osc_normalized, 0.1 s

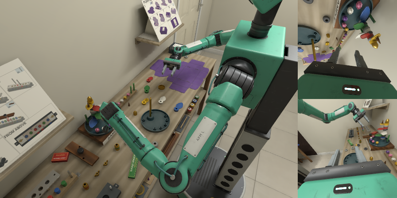R 464 -33 289, -12 97 -19, 99 12 -3, 50. L 597 377 252, 51 -54 -67, 86 26 44, 50. Base. Camera 72 889 975, 37 -64 -67, -87 -50 0

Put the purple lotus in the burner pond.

[0.007, -0.025, -0.017, 0.021, 0.074, -0.093, 0.09, 0.029, -0.029, -0.016, 0.082, -0.031, -0.077, 0.09, 0.000, 0.000, 0.000]
